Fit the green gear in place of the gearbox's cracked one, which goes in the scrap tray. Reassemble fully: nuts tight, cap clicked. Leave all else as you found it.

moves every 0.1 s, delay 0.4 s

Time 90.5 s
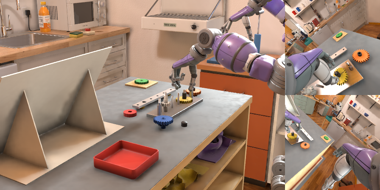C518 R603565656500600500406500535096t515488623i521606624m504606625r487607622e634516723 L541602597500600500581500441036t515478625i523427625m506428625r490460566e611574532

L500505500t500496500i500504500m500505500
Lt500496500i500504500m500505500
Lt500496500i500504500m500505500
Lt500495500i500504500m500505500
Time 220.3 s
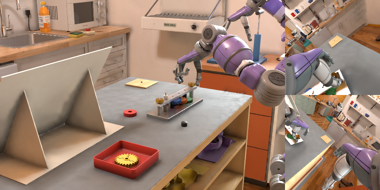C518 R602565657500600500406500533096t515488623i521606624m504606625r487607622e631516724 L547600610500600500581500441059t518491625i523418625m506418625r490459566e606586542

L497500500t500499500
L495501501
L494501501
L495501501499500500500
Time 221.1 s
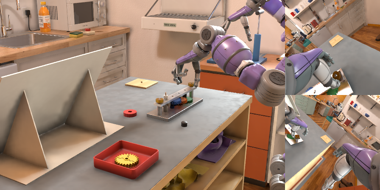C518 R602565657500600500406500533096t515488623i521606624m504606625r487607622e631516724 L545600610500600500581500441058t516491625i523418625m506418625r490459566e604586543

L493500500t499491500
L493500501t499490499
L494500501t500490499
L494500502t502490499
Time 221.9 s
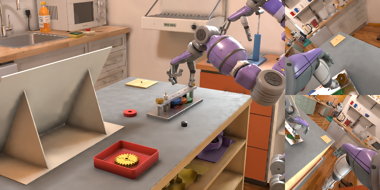C518 R602565657500600500406500533096t515488623i521606624m504606625r487607622e631516724 L540600610500600499581500441056t512488624i523418625m506418625r490459566e602587546

L497500504t501503501
L498500505t500505500
L499500506t500505500
L500500506t501505500
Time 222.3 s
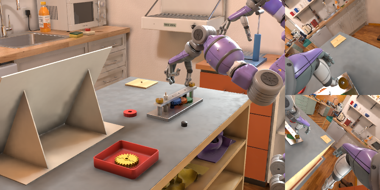C518 R602565657500600500406500533096t515488623i521606624m504606625r487607622e631516724 L538600612500600499581500441050t515483624i523418625m506418625r490459566e600587548

L501500506
L502500506t502504500
L504500506t504503500
L505500506t505503500
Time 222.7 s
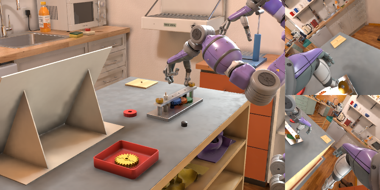C518 R602565657500600500406500533096t515488623i521606624m504606625r487607622e631516724 L537600614500600499580500441054t513487624i523418625m506418625r490459566e599588550

L506500505t506504501
L507501503
L507501501t505505501
L507501500t504506500
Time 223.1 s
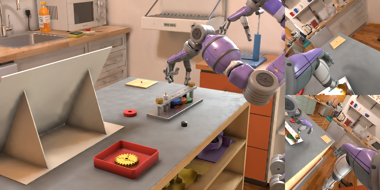C518 R602565657500600500406500533096t515488623i521606624m504606625r487607622e631516724 L538600616500600500580500441054t512487624i523418625m506418625r490459566e598588551

L507501499t503508500
L507501498t501509500
L507501497t499510500
L506500496t497510499
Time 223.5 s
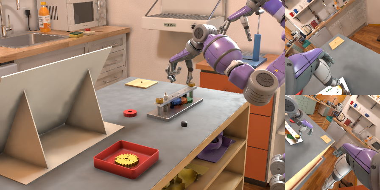C518 R602565657500600500406500533096t515488623i521606624m504606625r487607622e631516724 L540600617500600500580500441053t517485625i523418625m506418625r490459566e598589551

L505500495t495509499
L504500493t493508499
L503500493t492505499
L502500493t492503500
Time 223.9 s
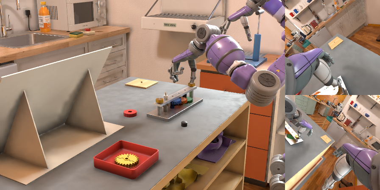C518 R602565657500600500406500533096t515488623i521606624m504606625r487607622e631516724 L543600617500600500581500441056t521488625i523418625m506418625r490459566e600589549

L500500492t492501500
L499500492t491499500
L498500492t491496500
L497500493t492494500
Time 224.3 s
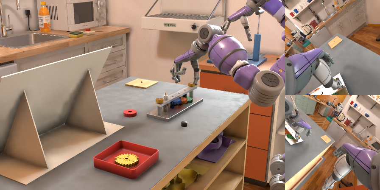C518 R602565657500600500406500533096t515488623i521606624m504606625r487607622e631516724 L545600615500600500581500441062t519494624i523418625m506418625r490459566e601588547

L496500494t494492500
L495500494t496490499
L494500495t498490499
L494500497t499489499
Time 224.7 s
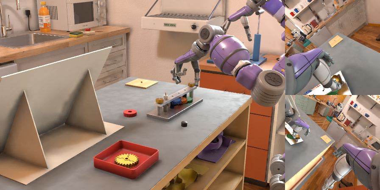C518 R602565657500600500406500533096t515488623i521606624m504606625r487607622e631516724 L544600612500600500581500441064t513497624i523418625m506418625r490459566e603587545

L494499498t501490500
L493499499t502490500
L493500501t504493500
L494500501t505496501
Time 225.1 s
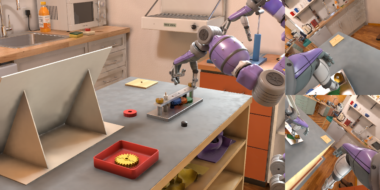C518 R602565657500600500406500533096t515488623i521606624m504606625r487607622e631516724 L543600610500600499581499441059t510492624i523418625m506418625r490459566e603587545

L495500502t505498501
L495500503t505499501
L496500504t504501500
L496500504t504503500
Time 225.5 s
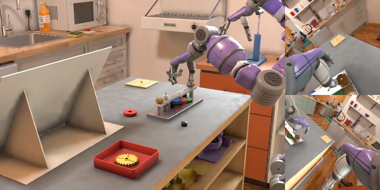C518 R602565657500600500406500533096t515488623i521606624m504606625r487607622e631516724 L540600610500600499581500441052t511484624i523418625m506418625r490459566e602587546

L497500505t503503500
L498500506t502504500
L499500506
L500500506t502503500
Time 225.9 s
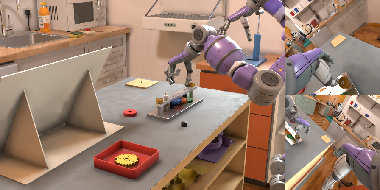C518 R602565657500600500406500533096t515488623i521606624m504606625r487607622e631516724 L538600611500600499581500441052t515484624i523418625m506418625r490459566e600588548

L501500506
L503500506t503503500
L504500506
L505500506t506503501
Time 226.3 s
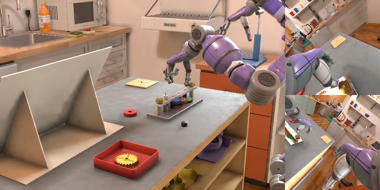C518 R602565657500600500406500533096t515488623i521606624m504606625r487607622e631516724 L537600614500600499580500441054t514487624i523418625m506418625r490459566e599588550

L506500506t508503501
L507500505t509503501
L500500500500500500500t511504501
Lt513506501
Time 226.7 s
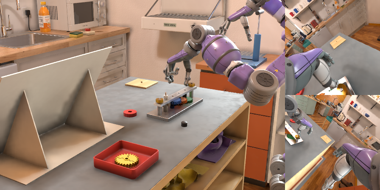C518 R602565657500600500406500533096t515488623i521606624m504606625r487607622e631516724 L538600615500600499580500440055t510487624i523418625m506418625r490459566e598588551

Lt512505500
Lt505505500
hold
Lt500504500
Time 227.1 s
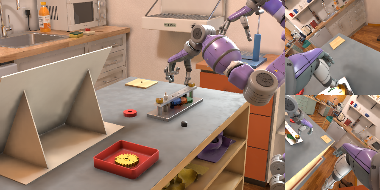C518 R602565657500600500406500533096t515488623i521606624m504606625r487607622e631516724 L538600616499600499580500440055t518488625i523418625m506418625r490459566e598589551

L500500500t498504499
L499499502500499499500t497504499
L498496503t496504499
L498491502t496503500
L499486500t496499500
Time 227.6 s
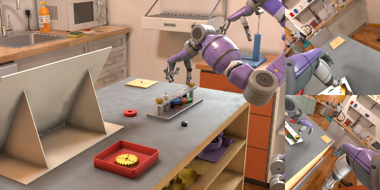C518 R602565657500600500406500533096t515488623i521606624m504606625r487607622e631516724 L538600616500600499580500440056t521488625i523418625m506418625r490459566e598589551

L506484496500498500500t497497500
L513486491500495500500
L521493485500493500500
L526499481500493500500
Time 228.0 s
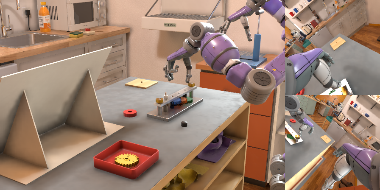C518 R602565657500600500406500533096t515488623i521606624m504606625r487607622e631516724 L537597617500600499581499441059t516492624i523418625m506418625r490459566e596587553

L521505484500494500500
L513508490500495500500
L506507496
L502503499
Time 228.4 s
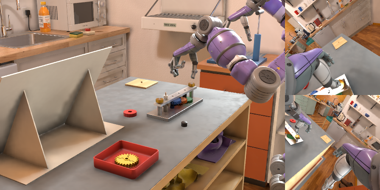C518 R602565657500600500406500533096t515488623i521606624m504606625r487607622e631516724 L545593611500600499586500449057t515489624i523418625m506418625r490459566e601585546

hold
hold
L500505499t500494500i500505500m500505500
L500510499501499500500
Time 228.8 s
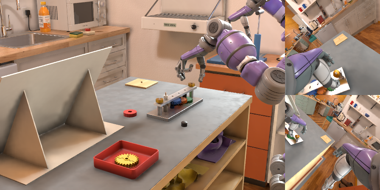C518 R602565657500600500406500533096t515488623i521606624m504606625r487607622e631516724 L549595608500600499588500452057t515489624i523418625m506418625r490459566e605584542

L500510499i500505500m500505500
L500508500t500496500i500505500m500505500
L500506500t500496500i500505500m500505500
Li500505500m500505500
L500501500t500497500i500505500m500505500
